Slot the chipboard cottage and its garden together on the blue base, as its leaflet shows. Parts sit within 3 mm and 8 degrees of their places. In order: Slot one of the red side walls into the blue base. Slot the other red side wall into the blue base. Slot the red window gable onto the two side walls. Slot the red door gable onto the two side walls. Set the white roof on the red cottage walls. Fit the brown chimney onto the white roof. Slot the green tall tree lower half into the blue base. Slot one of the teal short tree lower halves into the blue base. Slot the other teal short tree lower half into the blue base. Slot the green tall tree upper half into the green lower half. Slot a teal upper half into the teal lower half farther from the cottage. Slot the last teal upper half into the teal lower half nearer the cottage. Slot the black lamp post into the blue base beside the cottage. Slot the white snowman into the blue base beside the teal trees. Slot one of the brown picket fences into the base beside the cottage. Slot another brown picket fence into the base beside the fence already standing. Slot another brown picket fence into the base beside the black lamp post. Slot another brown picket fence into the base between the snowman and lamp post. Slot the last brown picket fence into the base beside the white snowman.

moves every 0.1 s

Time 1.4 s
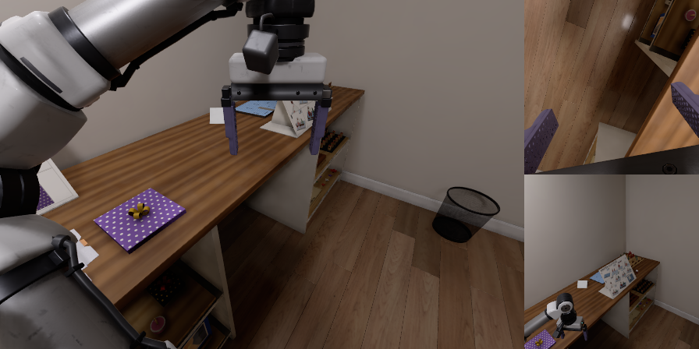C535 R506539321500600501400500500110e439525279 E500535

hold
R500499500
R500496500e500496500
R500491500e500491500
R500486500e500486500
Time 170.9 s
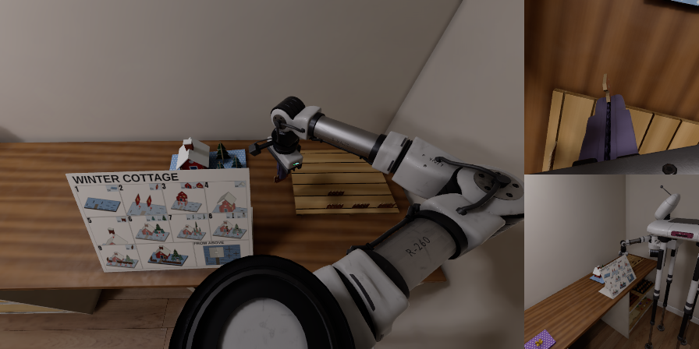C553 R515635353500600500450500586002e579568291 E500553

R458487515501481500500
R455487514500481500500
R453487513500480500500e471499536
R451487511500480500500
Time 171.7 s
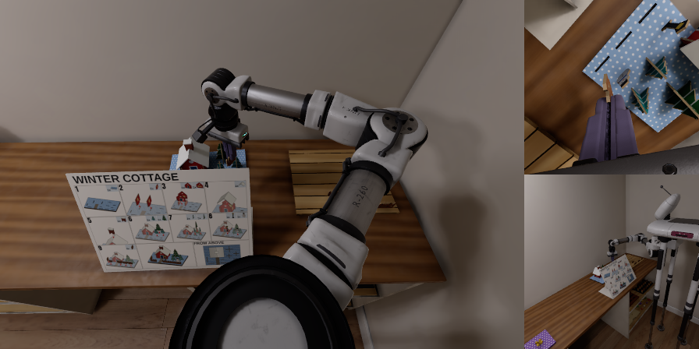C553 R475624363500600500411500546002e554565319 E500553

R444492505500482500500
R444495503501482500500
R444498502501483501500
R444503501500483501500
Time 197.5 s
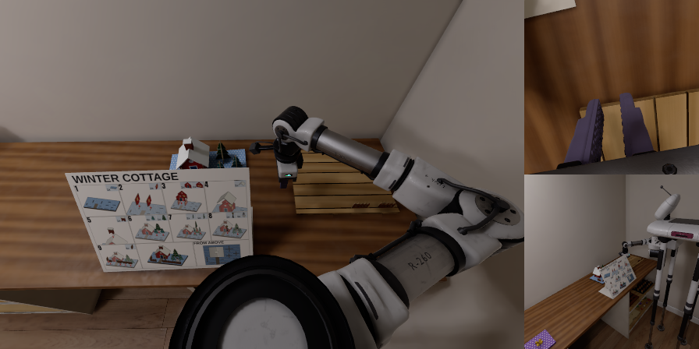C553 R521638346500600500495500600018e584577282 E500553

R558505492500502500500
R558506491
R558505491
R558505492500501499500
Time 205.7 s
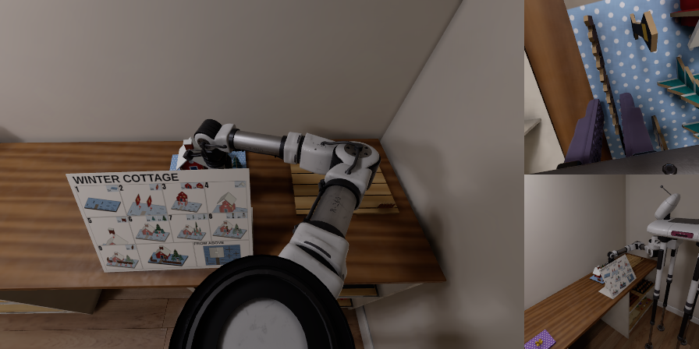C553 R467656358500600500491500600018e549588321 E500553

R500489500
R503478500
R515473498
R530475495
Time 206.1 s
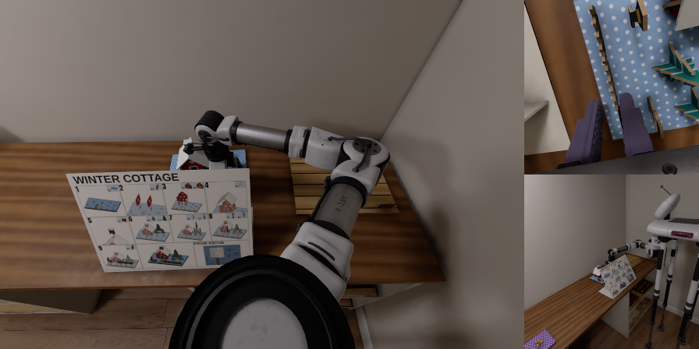C553 R471648357500600500491500600018e551584321 E500553

R544481494500501500500e534492475
R552488493
R556493492500501500500
R557496492500501500500
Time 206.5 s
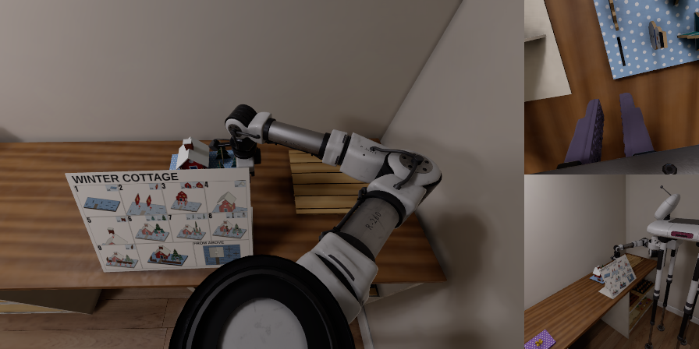C553 R492642354500600501492499600018e567580308 E500553

R557498491
R557500491499501499500
R557500491499502499500e527498457
R557501492e524501456
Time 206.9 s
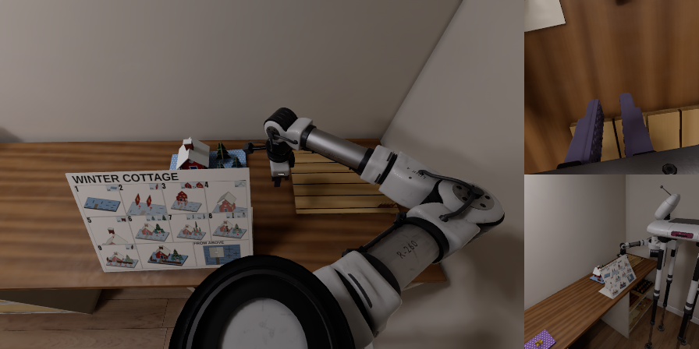C553 R516642350500600500494500600018e580579290 E500553

R557501492500501500500
R556502492500501500500
R556501492
R557501492500501500500
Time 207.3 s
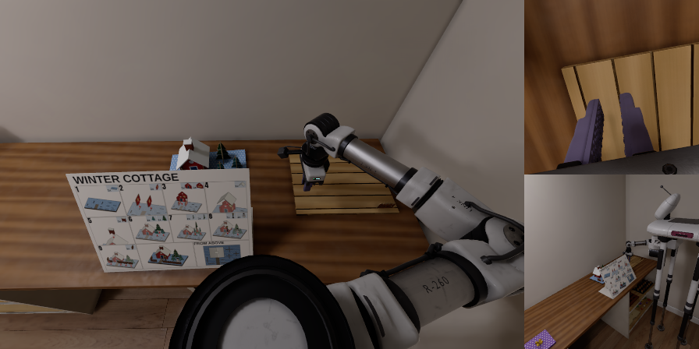C553 R540643346500600500495500600018e587578272 E500553

R557501492
R557502492499502499500e507500468
R557502492
R557502492500501500500
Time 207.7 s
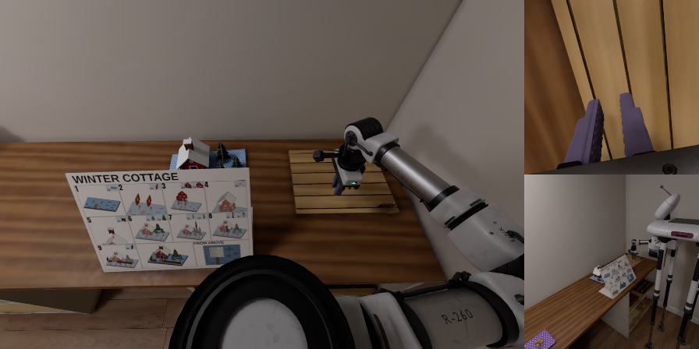C553 R563643343500600500497500600018e590577259 E500553

R557501491500501500500
R556502491
R555503492500501500500
R554505493
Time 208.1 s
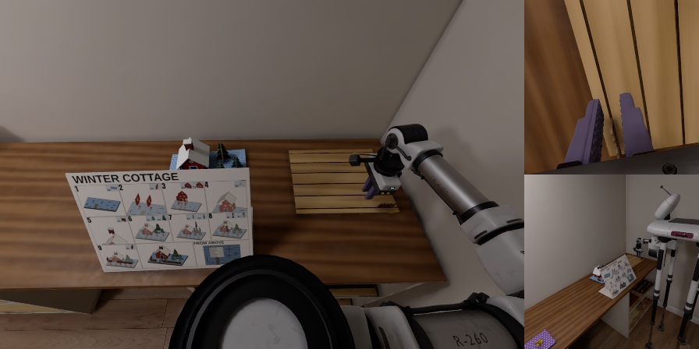C553 R587644339499600500498500600018e591577250 E500553

R549505493500501499500
R541506494500501499500e500504496
R530507496e500506499
R520508497500501500500e500505500
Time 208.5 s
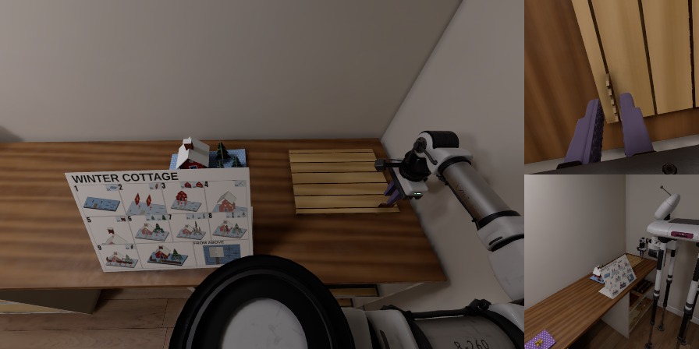C553 R602646337500600500499500600018e591578248 E500553

R510505499e500502501
Re500500501
hold
hold
hold
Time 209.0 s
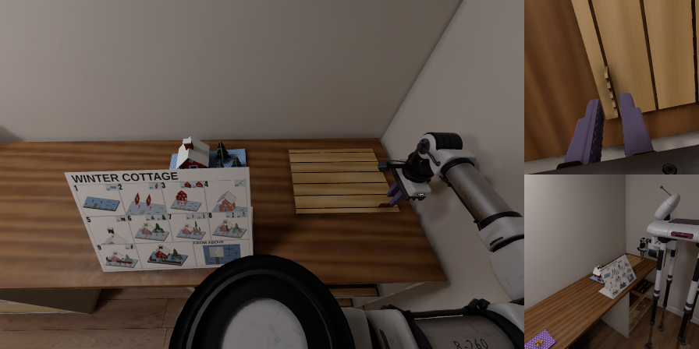C553 R604647336500600500500500600018e591578248 E500553

hold
R500505500
R501512500
R501517500500499500500
R500517500
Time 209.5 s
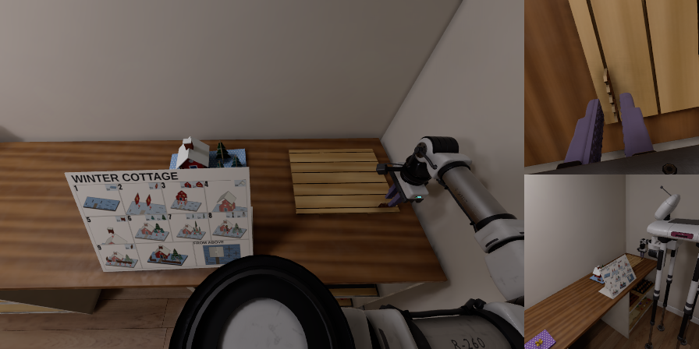C553 R604651336500600500499500600018e591580249 E500553

R499512500
R500507500
hold
hold
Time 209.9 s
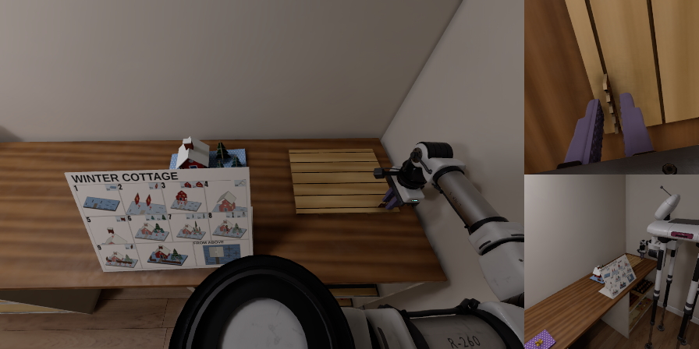C553 R604655336500600500499500600018e591582249 E500553

R500500500500500500482
hold
hold
hold
hold
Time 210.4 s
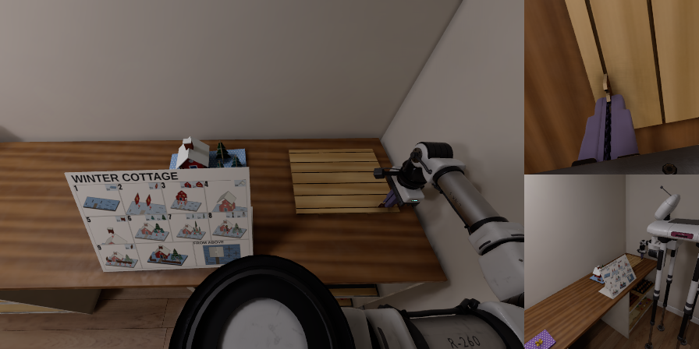C553 R604655336500600500499500600002e591582249 E500553

hold
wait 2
R499490500
R496480501
R482477503
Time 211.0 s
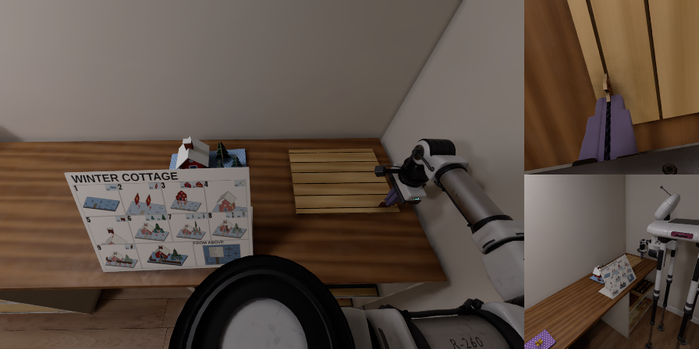C553 R604651336500600500499500600002e591580248 E500553

R464481506e500495502
R451487508500499500500e500496505
R445493510e500497509
R443496510500499500500e499500516
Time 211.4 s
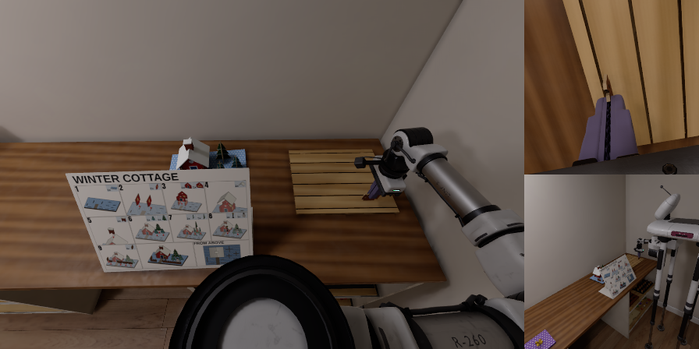C553 R586646340500600500498500600002e591578251 E500553

R443496510500499500500
R443495510500498500500
R443497509
R443496510500499501500
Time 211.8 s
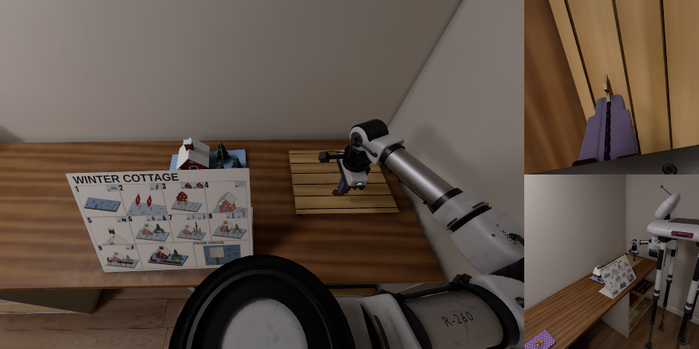C553 R562645344501600500496500600002e590578259 E500553

R443496510500499501500
R443496510
R443496510500499500500e489503538
R443496510500498500500e487504539
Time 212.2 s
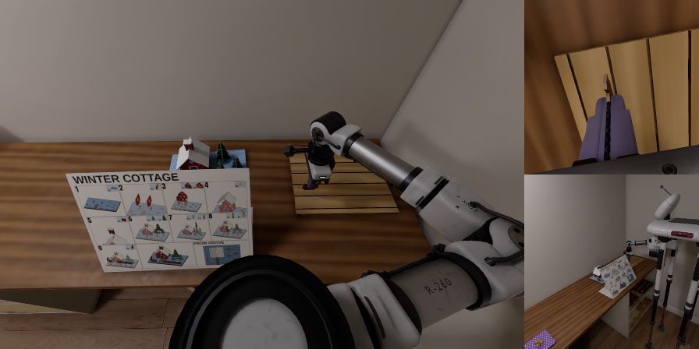C553 R541643348500600500495500600002e587578274 E500553

R443496510e484502541
R443496510e482501541
R443496510500499500500e478501543
R443496510500498500500e475501543
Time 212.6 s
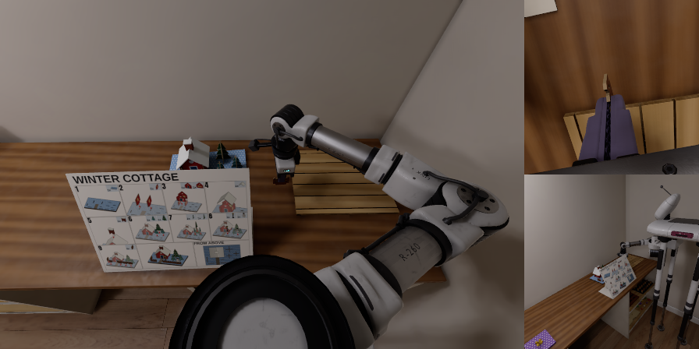C553 R514641353500600500493500600002e579578291 E500553

R443497510e471501543
R444497510500499501500e468502541
R446498510
R453505508501499501500
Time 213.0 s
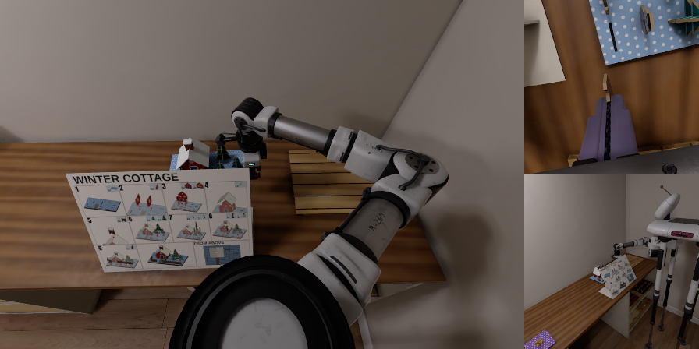C553 R491640357500600499491501600002e566579309 E500553

R463513506501499500500
R479517504
R492517502
R500511500
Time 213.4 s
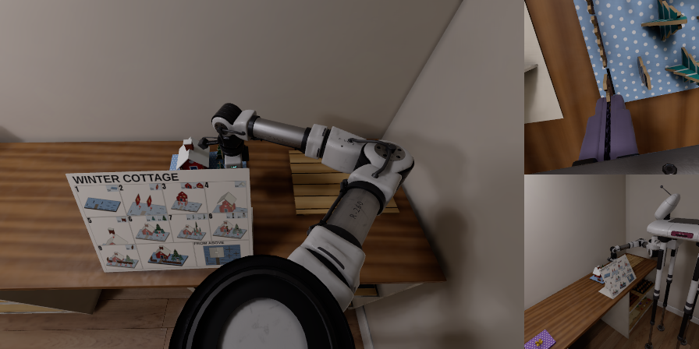C553 R481646359500600500490500600002e559582315 E500553

hold
hold
R500500500
R500501500
R500506500
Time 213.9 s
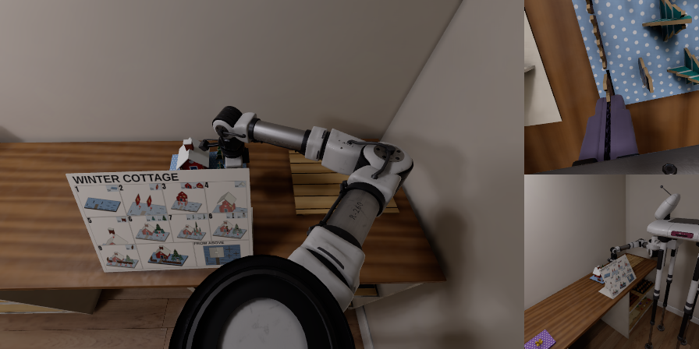C553 R481647359500600500490500600002e559582315 E500553

R499512500
R499515500
R500514500
R500512499
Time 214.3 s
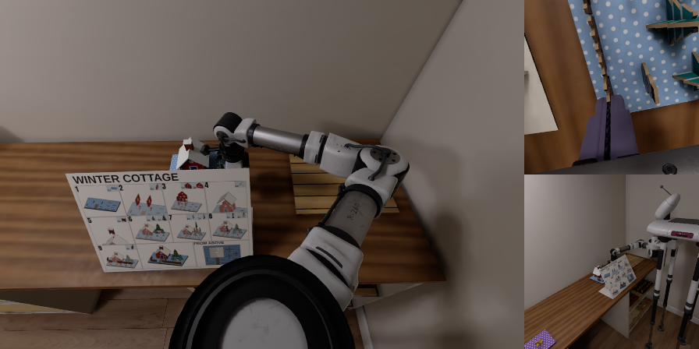C553 R481652359500600500490500600002e558585315 E500553

R500509500
R500508500
R500507500
R500505500
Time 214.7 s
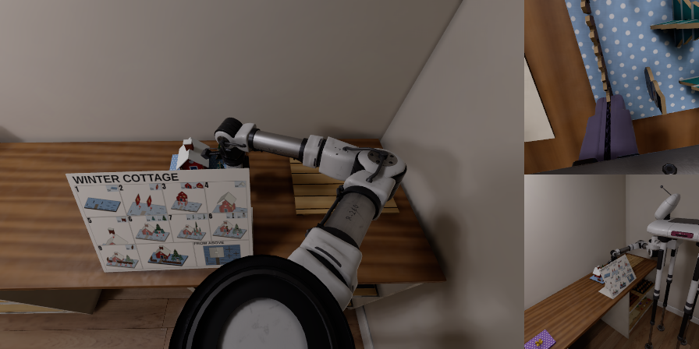C553 R481656359500600500490500600002e558586315 E500553

hold
hold
R500501500500500500516
R500500500
hold
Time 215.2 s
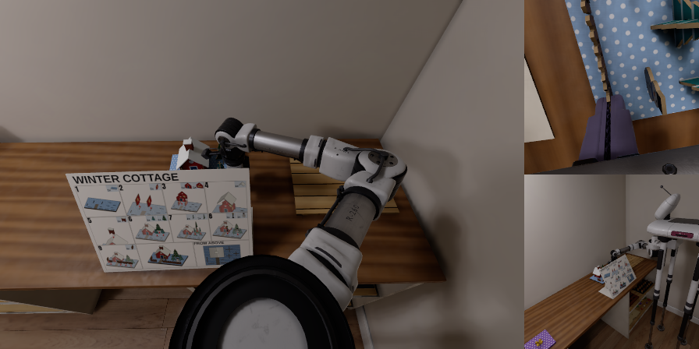C553 R481656359500600500490500600002e558587315 E500553

hold
hold
hold
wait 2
R500489500
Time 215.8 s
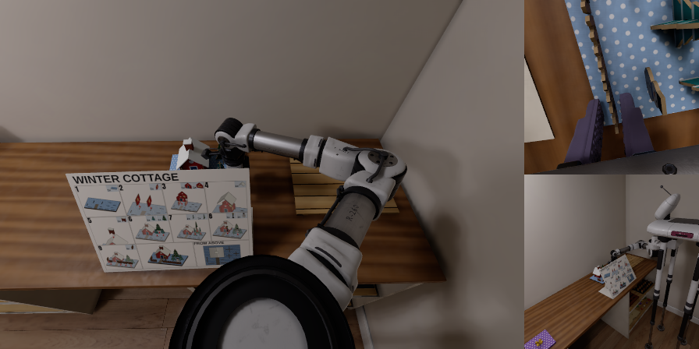C553 R481656359500600500490500600018e558586315 E500553

R498477500e499492502
R487465497
R474461494500500500540
R464460494500500500540
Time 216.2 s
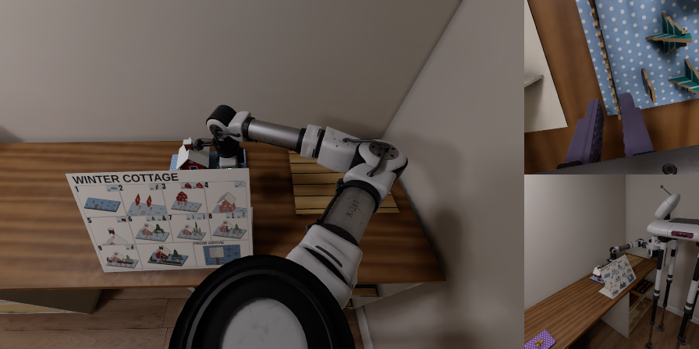C553 R475644358500600500490500600018e556581318 E500553

R459462495500500500540
R456463497500500500540
R455465499500500500540
R455466502499500500540
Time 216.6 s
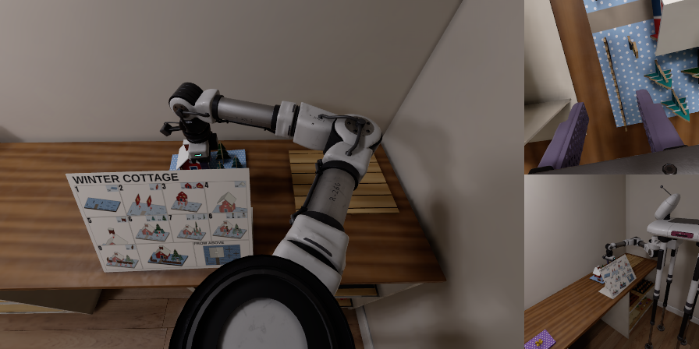C553 R458628357500600500491500600054e542573327 E500553

R454466504500500500540
R455466507500500500540
R455466509500500500526e455483513
R456467512e452485511
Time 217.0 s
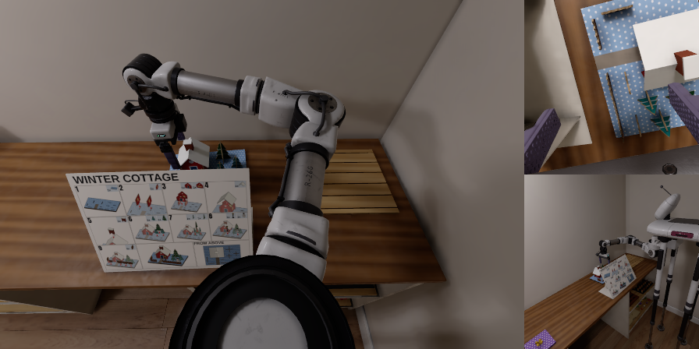C553 R439614359500600500491500600109e524565333 E500553

R457469514
R462473515
R468478515
R476487512
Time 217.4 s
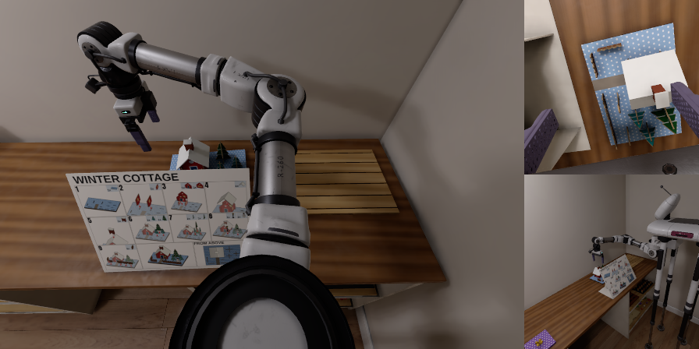C553 R423602365500600500491500600109e506559336 E500553

R483496509
R492500505
hold
R500500500
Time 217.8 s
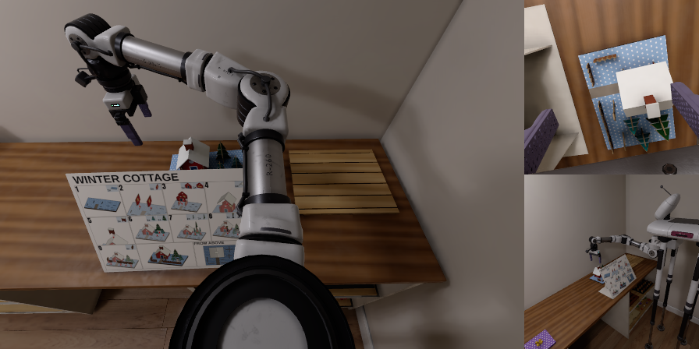C553 R418601368500600500491500600109e501559336 E500553

hold
hold
hold
hold
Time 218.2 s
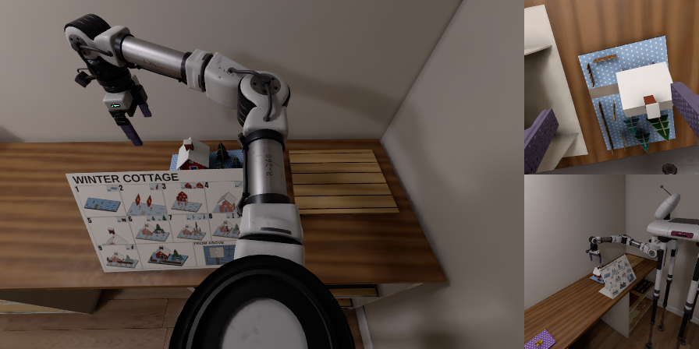C553 R418601368500600500491500600109e501559336 E500553

hold
hold
hold
hold
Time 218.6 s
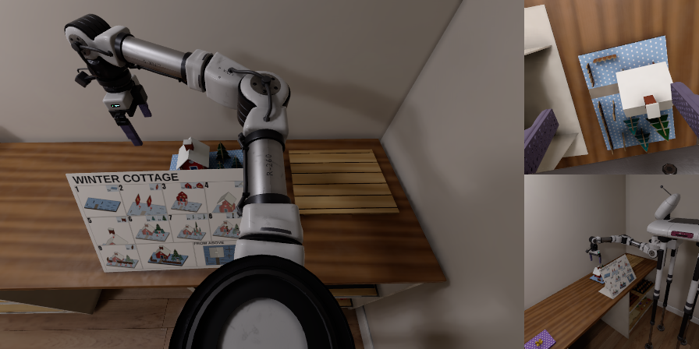C553 R418601368500600500491500600109e501559336 E500553

done
